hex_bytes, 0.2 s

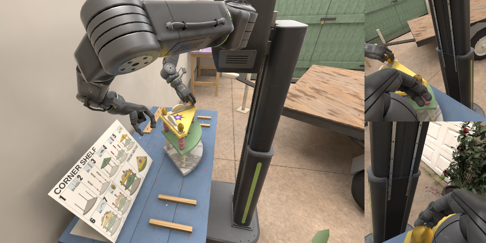R 33 448 864, 39 90 18, 42 0 -91, 19, tips 9 24 104, 22 53 106, 6 58 106, -8 36 47, -18 36 42. L -136 357 498, 34 91 -25, -59 0 -80, 40, tips 13 -13 104, 20 -65 106, 6 -66 105, -8 -34 56, -18 -33 50. Base. Camera 729, -2 55 83, 100 4 0

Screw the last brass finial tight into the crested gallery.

800800800800800800B6E7D078981181B85D81280085D812800800800800800800800800800800800800816800800800800800800800800800800800800800800800800800800
